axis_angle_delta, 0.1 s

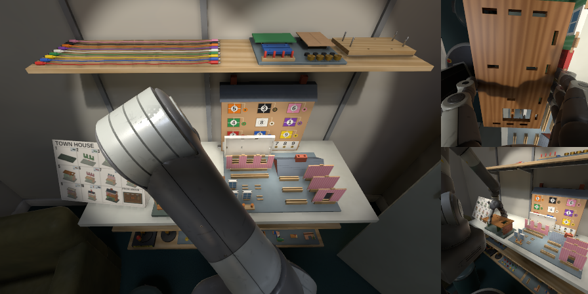R 518 97 161, 0 0 -100, 96 -28 0, 149, tips 0 -87 177, 30 85 178, 0 85 178, -30 85 178. Base. Camera 18 133 890, 68 -21 -70, -30 -96 0

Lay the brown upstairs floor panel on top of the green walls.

position: 0.0 0.0 0.1; rotation: 0.08 -0.04 -1.00 0.2; gripper: 13.4; thumb: 0.0 2.7 0.6; index: 0.0 -1.5 0.4; middle: 0.0 -1.5 0.4; ring: 0.0 -1.5 0.4
base: 0.0 0.0 0.0
